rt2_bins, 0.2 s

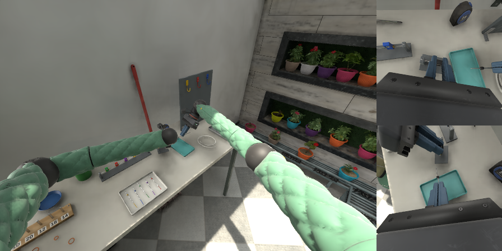R 950 81 111, -38 51 -77, 80 60 0, 1. L 888 190 86, 60 28 -75, 42 -91 0, 14. Camera 157 7 739, 82 4 -57, 5 -100 0

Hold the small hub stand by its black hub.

0 128 128 128 128 128 128 254 127 128 130 127 128 101 255
